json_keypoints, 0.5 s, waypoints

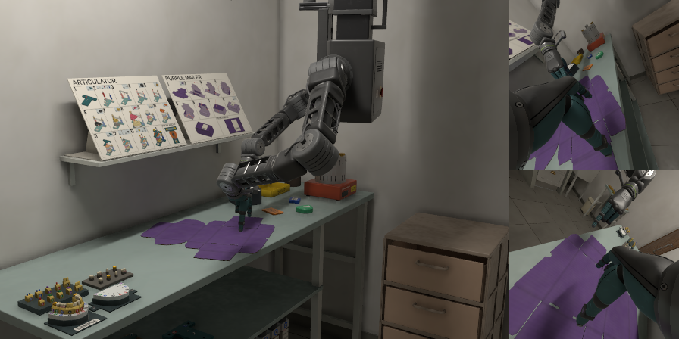R 407 2 121, 17 0 -99, -9 100 -2, 72, tips 15 -12 123, 15 105 124, 6 44 74, -10 40 66. L 313 233 118, 2 -14 -99, -9 99 -14, 72, tips 15 12 123, 16 -106 124, 6 -44 75, -10 -40 66. Base. Camera -300 1972 671, 31 -93 -20, -95 -32 0
{"right": {"points": [386.7, 2.4, 239.2, 411.1, -43.8, 121.8, 403.2, 47.7, 120.1], "thumb": [15.1, -12.3, 123.0], "index": [15.1, 105.4, 123.7], "middle": [6.3, 43.7, 74.5], "ring": [-9.9, 40.3, 66.2]}, "left": {"points": [311.2, 249.9, 237.0, 309.3, 278.5, 111.7, 317.4, 187.8, 124.7], "thumb": [15.1, 12.3, 123.0], "index": [15.6, -105.5, 123.8], "middle": [6.1, -43.8, 74.7], "ring": [-9.7, -40.4, 66.0]}, "base": [0.0, 0.0, 0.000]}

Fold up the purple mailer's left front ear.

{"right": {"points": [396.0, 21.4, 212.9, 419.6, -22.8, 94.6, 412.4, 68.6, 94.6], "thumb": [14.9, -12.0, 123.1], "index": [15.5, 105.7, 124.2], "middle": [6.2, 43.3, 75.1], "ring": [-9.8, 40.3, 66.6]}, "left": {"points": [314.0, 245.7, 200.8, 313.2, 261.9, 77.3, 319.0, 195.9, 86.7], "thumb": [15.3, -5.1, 122.3], "index": [15.1, -85.3, 118.2], "middle": [5.9, -43.6, 75.2], "ring": [-9.7, -40.4, 65.9]}, "base": [0.0, 0.2, 0.000]}
